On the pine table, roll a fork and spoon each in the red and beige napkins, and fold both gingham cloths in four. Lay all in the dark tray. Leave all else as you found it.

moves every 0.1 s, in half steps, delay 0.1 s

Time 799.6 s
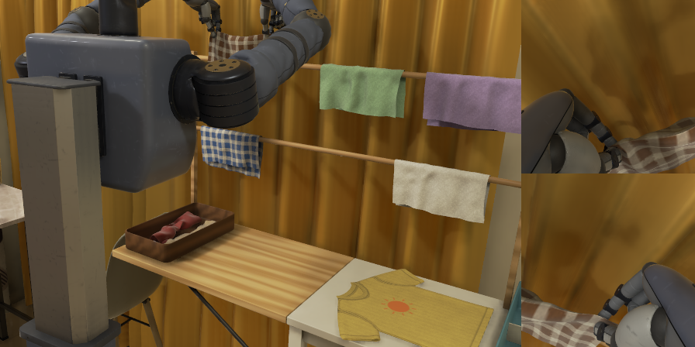C517 R507510639491597524555484582000t516540624i518555625m507545563r490543556l478542551e529506542 L466510667526597501445515418000t515460624i516446625m507455563r490457556l478458551e382507606

R487498479501500498500 L487496479504500499500
R487500477501500498500 L487500477
R484500476 L484502476501500498500
R484502476502500499500 L484502474
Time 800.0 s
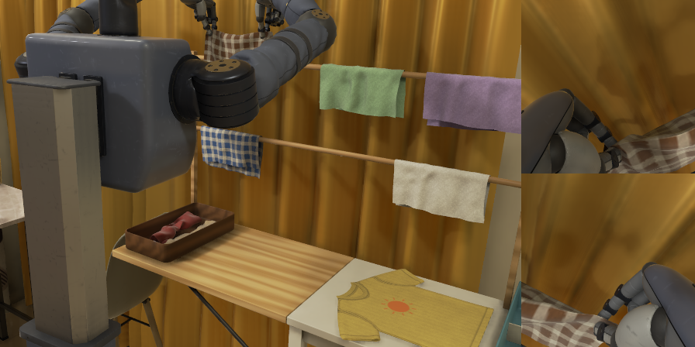C517 R504509634493596527555481581000t516540624i518555625m507545563r490543556l478542551e532506540 L463509662527596503446518418000t515460624i516446625m507455563r490457556l478458551e376508606

R484502474 L484502474502500499500
R486502473502498499500 L484502474502500499500
R486502475 L486504475e471502494
R487506477 L487506477e473500494
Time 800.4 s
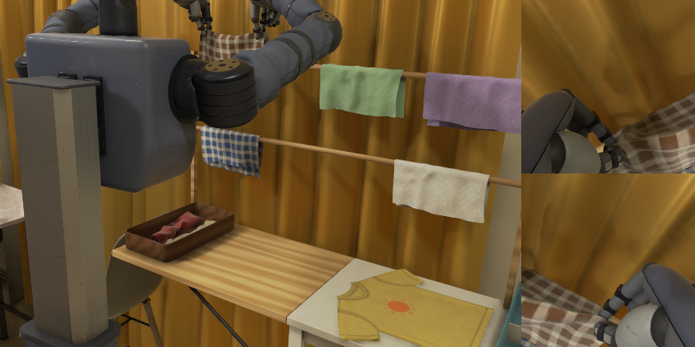C517 R501510629494596528554480581000t516540624i518555625m507545563r490543556l478542551e535507539 L459510657528596505446520418000t515460624i516446625m507455563r490457556l478458551e369510605

R489510478 L489510478
R490516480 L492516480
R492522480499500498500 L492522480
R494528479e515508489 L494526479
